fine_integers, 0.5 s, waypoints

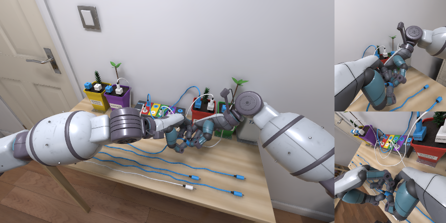R 699 -27 109, -79 44 -43, 61 47 -63, 0, tips 26 44 133, 29 69 135, 9 56 78. L 707 -17 122, 4 -56 -83, -96 21 -19, 10, tips 24 -37 133, 26 -79 135, 8 -54 92. Base. Camera 334 -27 578, 74 18 -65, 25 -97 2
69881,-2682,10926,-12146,-16160,1687,0,2626,4357,13263,2932,6941,13535,869,5621,7843,70741,-1661,12250,16520,-21674,7034,975,2398,-3676,13323,2605,-7940,13503,812,-5443,9237,0,0,0

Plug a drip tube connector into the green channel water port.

69896,-2698,10971,-12143,-16149,1671,10,3006,5970,12469,3034,5453,12553,872,5624,7832,70408,-1955,11655,17320,-21862,7385,147,2407,-4189,13328,2695,-7083,13515,807,-5444,9331,-1,-2,-2
